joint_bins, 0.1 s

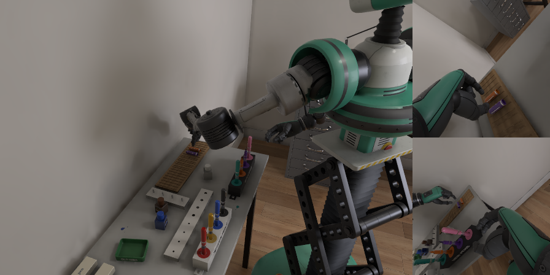R joints 67 34 -120 101 121 15 41, 332 93 104, -29 91 -29, 90 16 -40, 27, tips 15 26 124, 24 68 125, 6 67 125, -10 40 66, -22 39 60. L joints 20 63 -38 84 87 -35 -55, 489 379 74, 19 15 -97, -66 75 -2, 11, tips 15 -29 124, 15 -65 126, 6 -44 74, -10 -40 66, -21 -39 60. Torso joints 353. Base. Camera -600 816 840, 77 -35 -54, -41 -91 0

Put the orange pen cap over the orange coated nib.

128 128 128 128 128 128 128 72 128 128 128 128 128 128 128 128 128 128 128 128 128 128 128 138 117 129 106 137 112 119 28 128 128 128 128 128 128 128 128 128 128 128 128 128 128 128 128 128 128 128
